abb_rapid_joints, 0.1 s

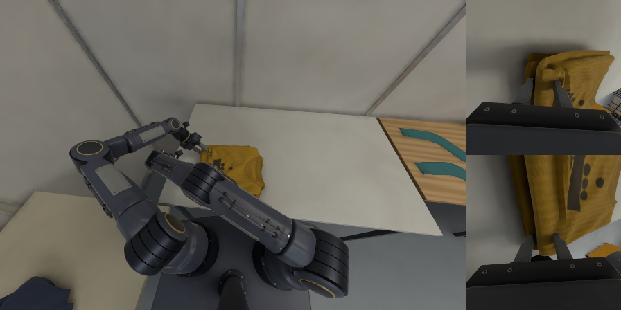R joints -66 96 -16 41 -8 91 62, 338 219 83, 1 -55 -84, 3 -84 55, 38. L joints 50 68 55 81 -45 58 -168, 531 227 82, 2 -55 -84, 4 -84 55, 38. Torso joints 593. Base. Head 6 56. Camera 44 10 795, 55 5 -83, 10 -100 0
T_ROB_R: MoveAbsJ [-66.2,96.0,-15.7,40.5,-8.1,91.3,62.0], vmax, fine, tool0;
T_ROB_R: g_MoveTo 37.7;
T_ROB_L: MoveAbsJ [50.0,67.8,54.9,81.4,-44.8,58.1,-168.5], vmax, fine, tool0;
T_ROB_L: g_MoveTo 37.8;
Set_torso [593.4];
Set_base [0.0,0.0,0.0];
Set_head [5.7,56.1];

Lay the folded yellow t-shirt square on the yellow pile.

T_ROB_R: MoveAbsJ [-66.0,98.0,-15.5,35.4,-8.0,94.5,62.0], vmax, fine, tool0;
T_ROB_L: MoveAbsJ [51.0,67.3,55.4,80.6,-44.1,59.4,-169.9], vmax, fine, tool0;
